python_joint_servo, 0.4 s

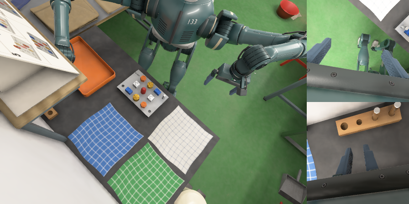R joints 115 55 -123 88 -102 62 62, 594 -398 83, 45 -21 -87, -43 -90 0, 25. L joints 150 58 -123 114 -56 97 -131, 356 270 237, 0 0 -100, 0 -100 0, 110. Torso joints 254. Base. Camera 769 12 800, -39 2 -92, -33 93 16
right.servo_j([1.999, 0.956, -2.148, 1.532, -1.780, 1.077, 1.082])
right.gripper.move(0.025)
left.servo_j([2.612, 1.013, -2.149, 1.990, -0.978, 1.692, -2.284])
left.gripper.move(0.110)
torso.move(0.254)
base.move(0.000, 0.000, 0.000)

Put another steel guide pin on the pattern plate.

right.servo_j([1.919, 0.945, -2.110, 1.279, -1.690, 1.007, 0.841])
